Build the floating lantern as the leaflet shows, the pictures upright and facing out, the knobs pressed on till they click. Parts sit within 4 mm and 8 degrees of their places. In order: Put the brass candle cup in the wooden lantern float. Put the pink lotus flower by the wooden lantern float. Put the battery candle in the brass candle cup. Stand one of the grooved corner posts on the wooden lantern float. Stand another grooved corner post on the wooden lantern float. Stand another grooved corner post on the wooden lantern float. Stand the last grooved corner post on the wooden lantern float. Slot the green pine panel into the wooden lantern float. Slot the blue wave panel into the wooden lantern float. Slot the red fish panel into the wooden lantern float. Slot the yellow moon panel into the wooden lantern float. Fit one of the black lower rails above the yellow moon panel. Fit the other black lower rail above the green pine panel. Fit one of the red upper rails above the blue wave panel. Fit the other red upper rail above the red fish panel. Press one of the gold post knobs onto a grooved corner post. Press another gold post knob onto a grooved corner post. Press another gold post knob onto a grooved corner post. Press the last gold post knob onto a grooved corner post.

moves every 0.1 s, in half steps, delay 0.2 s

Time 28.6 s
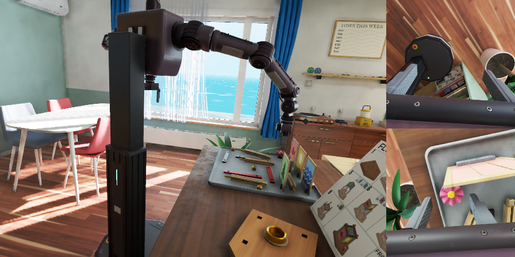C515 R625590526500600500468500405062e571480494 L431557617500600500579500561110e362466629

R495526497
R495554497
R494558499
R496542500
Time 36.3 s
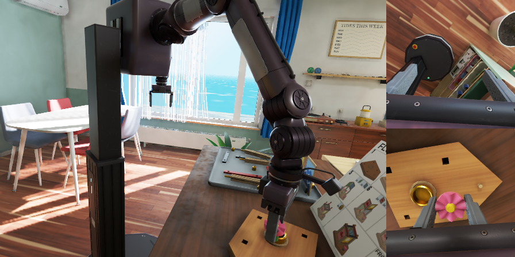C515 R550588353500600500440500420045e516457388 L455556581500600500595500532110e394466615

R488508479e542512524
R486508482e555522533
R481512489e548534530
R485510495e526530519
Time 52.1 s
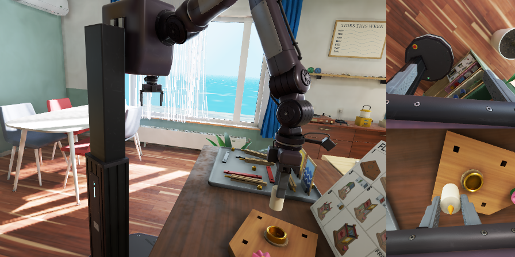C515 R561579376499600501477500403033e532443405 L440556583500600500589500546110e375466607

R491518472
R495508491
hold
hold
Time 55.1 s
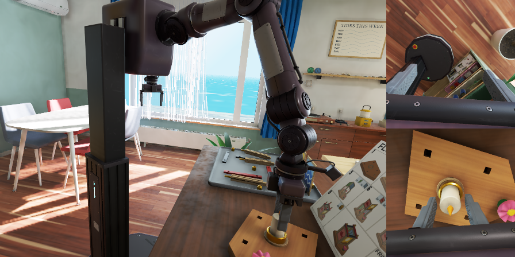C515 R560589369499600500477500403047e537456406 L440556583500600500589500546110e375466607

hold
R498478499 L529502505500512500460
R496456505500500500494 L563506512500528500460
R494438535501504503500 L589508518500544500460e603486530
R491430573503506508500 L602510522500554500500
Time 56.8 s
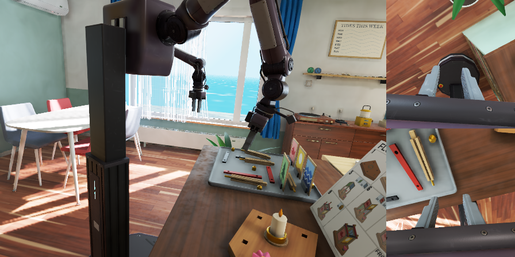C515 R551563438471595514457500410041e530434408 L511563597499600500566500425036e444462602

R480472626510510516500
R480472626510512516500
R482472625510512516500
R484472625511512514500
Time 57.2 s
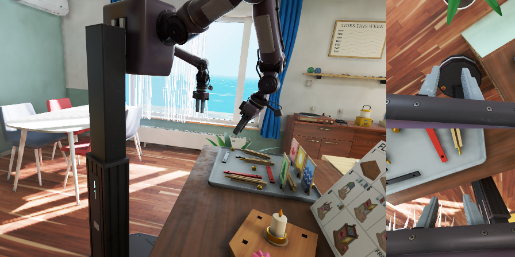C515 R547557466461589523450500414041e536443408 L515564597500600500562500422036e447463599

R484472625511512514500
R482472625511510514500
R482472626509510513500
R482472625510510511500
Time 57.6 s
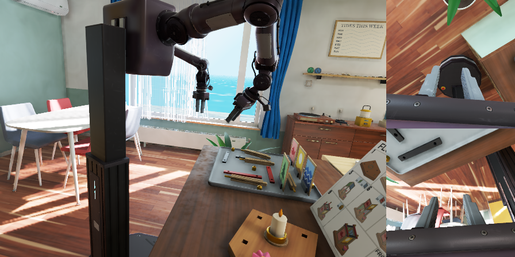C515 R544550498453581535441500419041e545461414 L515564597500600500563500422036e447463599

R483472623511510510500
R483472618509510509500
R486478600507506508500e523554567
R490484573505504504500
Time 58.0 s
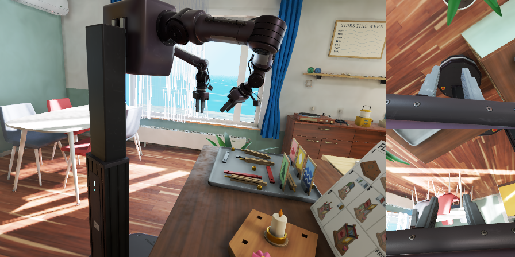C515 R541545522449574543436500423041e551475423 L515564598500600500563500422036e447463599

R493490537
hold
hold
hold
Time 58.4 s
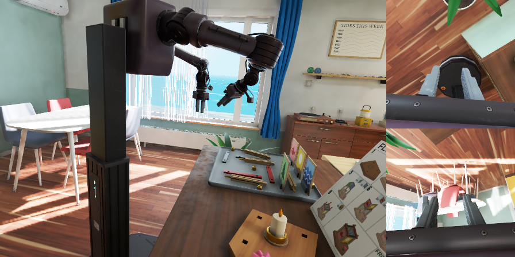C515 R539542539447571547433500425041e555483434 L515564598500600500563500422036e447463599

hold
hold
L495500502
R497500501 L494500504
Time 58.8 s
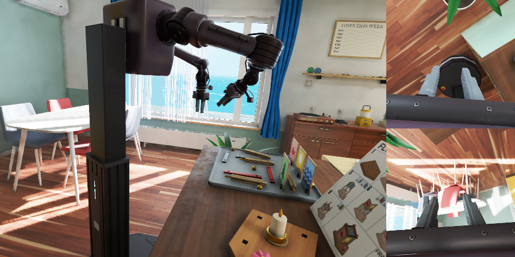C515 R539541538448571547433500426041e555483434 L515564597500600500563500422036e447463599

L494500504
hold
hold
hold
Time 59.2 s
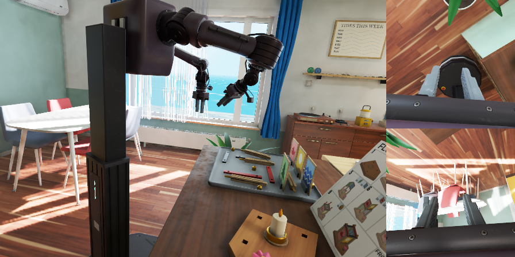C515 R539542539447571547433500426041e555483434 L515564598500600500563500422036e447463600

B499499493
B497497480
B494495465
B492492453
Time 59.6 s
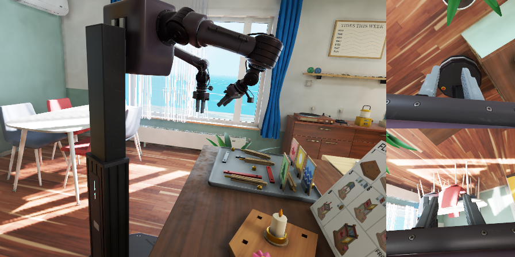C515 R541542536449571548431500427041e553483430 L517564596500600500561500420036e450463598

B490491443
B489490435
L496498498 B488489430
B488489429
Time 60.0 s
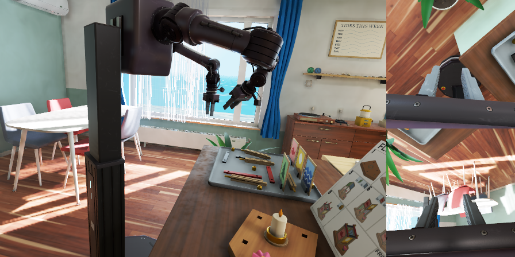C515 R547542515456571555422500438041e546483412 L532564577500600500549500413036e463463592

B489490433
B490491439
B491492448
B493494459
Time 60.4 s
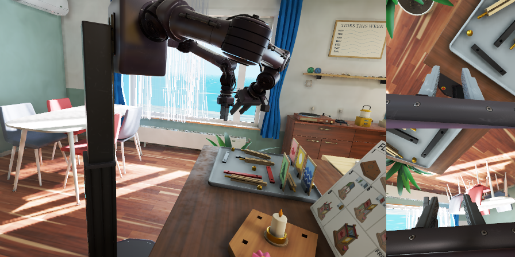C515 R550542483469571564410500456041e527483383 L549564547500600500529500404036e484463577

B496496473
B498498487
B499499491
B499497483
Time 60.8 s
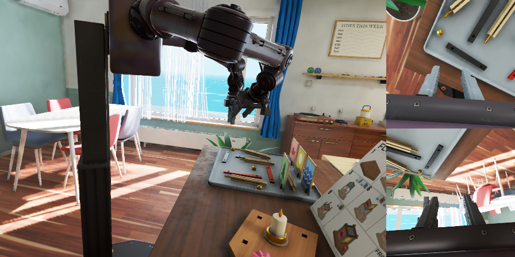C515 R548542466476571567406500466041e513483368 L555564531500600500518500402036e495463565

B498493468
B497490454
B496487443
B495485436
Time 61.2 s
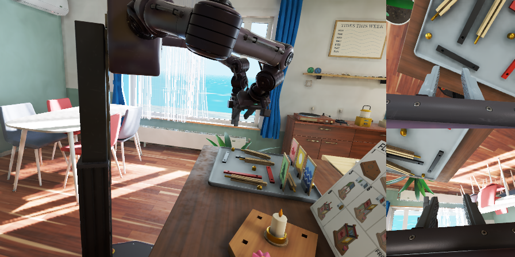C515 R548542458481571568404500473041e507483362 L559564522500600499511499401036e501463560

B494485431
B494485430
B495486432
B495487438
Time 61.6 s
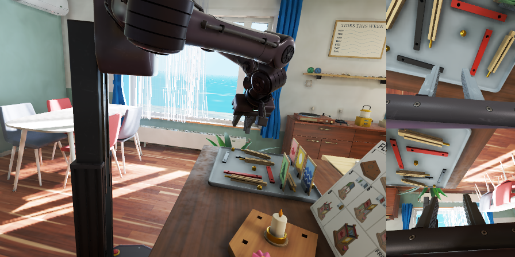C515 R542542426495571571400500493041e484483343 L566564486500600500491500400036e516463538

B496488446
B497491457
B498494470
B499497485
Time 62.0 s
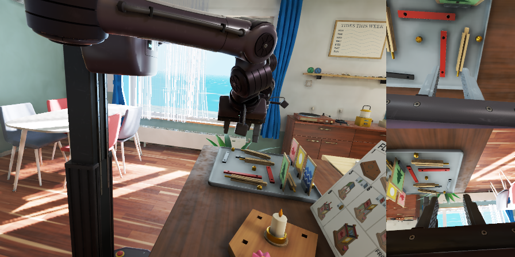C515 R532542401508571570401500511041e458483329 L566564456500600500473500404036e527463514

hold
hold
hold
hold
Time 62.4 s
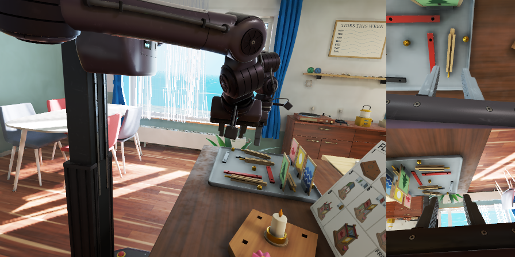C515 R529542396511571570401500515041e450483326 L565564449500600500469500405036e530463507

hold
R496498500 L494532499
L490570502
L488596506
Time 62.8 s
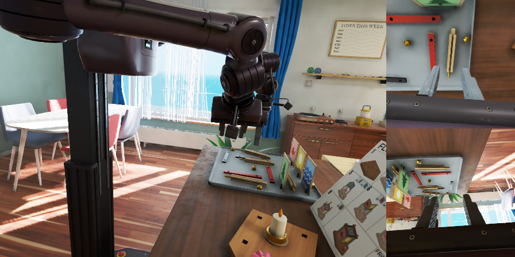C515 R529542396511571570401500515041e450483326 L565565449500600500469500405036e529463507

L488604506
L489590504
L490566502
L493532501
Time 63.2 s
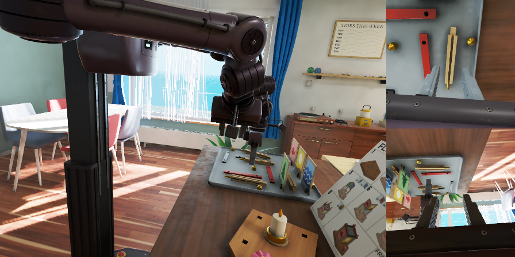C515 R529542396511571570401500515041e450483326 L563586450499600500469500405036e528475503

hold
L498498504
hold
L498504504
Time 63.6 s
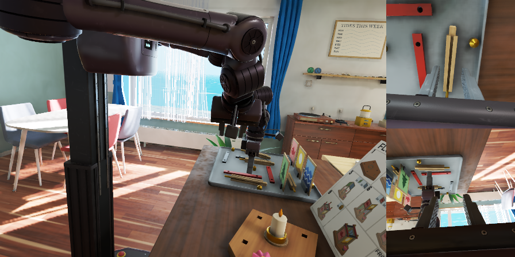C515 R529542396511571570401500515041e450483326 L562593449500600500469500405036e527480500

L498528504
L498552504
L496554503
L496542503
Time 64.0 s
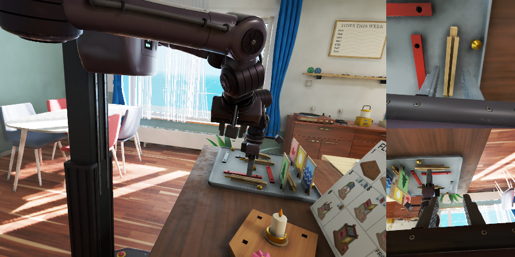C515 R529542396511571570401500515041e450483326 L563597450500600500469500405036e526482499

L498524504
L498506504
hold
L496496503500500500473
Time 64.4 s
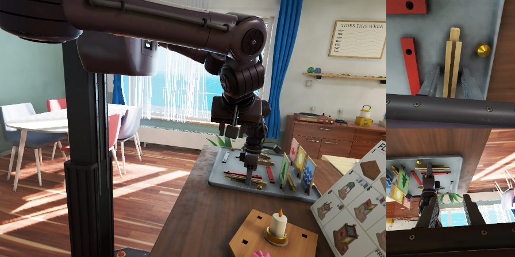C515 R529542396511571570401500515041e450483326 L563605450500600500469500405036e523489494

hold
hold
hold
hold
hold
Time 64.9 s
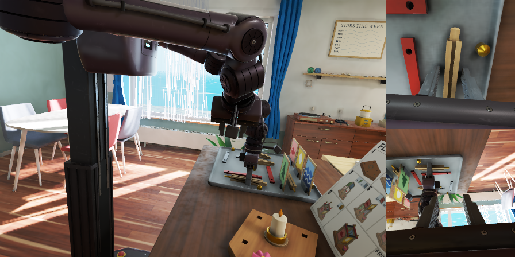C515 R529542396511571570401500515041e450483326 L563605450500600500469500405029e523489494

hold
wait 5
L496482503
L493464501500496500500
L483446494502476510500
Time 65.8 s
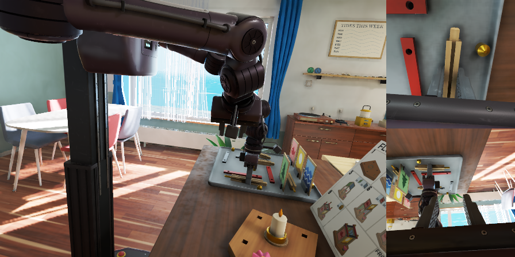C515 R529542396511571570401500515041e450483326 L563605450500600500469500405019e523489494

L470438483503454521500
L460442472503444526500
L453452464500440529500
L452458461497438530500
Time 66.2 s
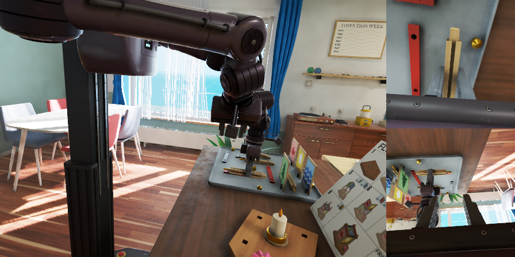C515 R529542396511571570401500515041e450483326 L559593447490599500492499400019e525484495

L456462463493440528500
L457462464490440526500
L458462462487440527500
L461460461483440525500e496522558
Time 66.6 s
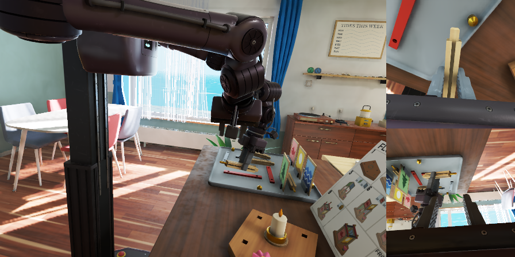C515 R529542396511571570401500515041e450483326 L550585438473596490533500406019e525486496

L462460459481440522500e491528573
L463460458478440518500
L463458456477438516500
L464454454475438515500
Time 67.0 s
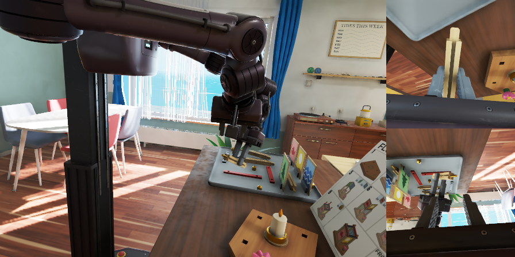C515 R529542396511571570401500515041e450483326 L542577429467588465572500431019e524491511

L466452455472442511500
L469456458479454508500
L470462466485468504500
L481478480491484500500
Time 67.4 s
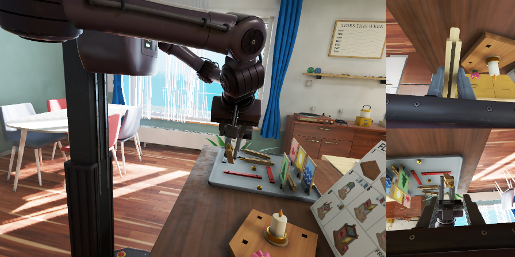C515 R529542396511571570401500515041e450483326 L534568419481576437596500470019e516502529

hold
L499498502
hold
R497500505
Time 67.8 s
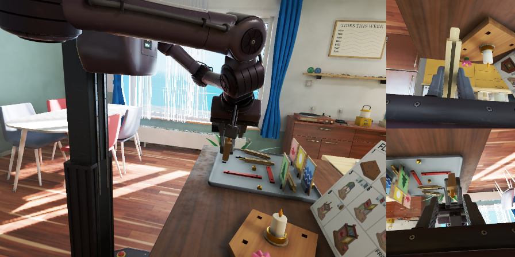C515 R529542396511571570401500515041e450483326 L531563414490571430599500485019e511506532

R496516518
R493532532500498500500
R497542543
R503542546
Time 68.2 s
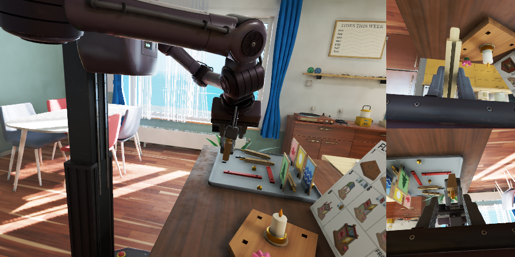C515 R529544399510571570401500515041e451485327 L531562414490571430599500485019e511506532

R503534539
R502524528501500498500
R499512515
hold
